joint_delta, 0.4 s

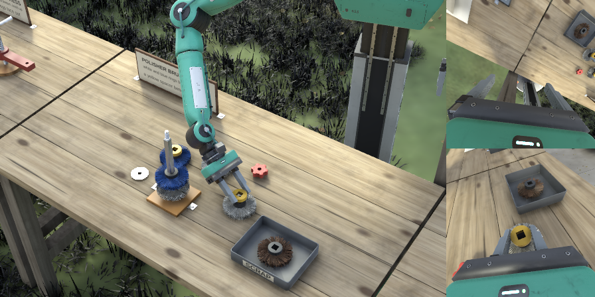R joints 30 53 -67 79 -51 28 -90, 565 -290 60, 38 69 -61, 88 -48 0, 42. L joints 96 57 -84 122 99 -98 66, 475 250 486, 0 0 -100, 0 -100 0, 110. Torso joints 855. Camera 1862 149 1518, -69 -26 -68, -32 95 -3

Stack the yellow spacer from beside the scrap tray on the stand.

R579602450622478485613490
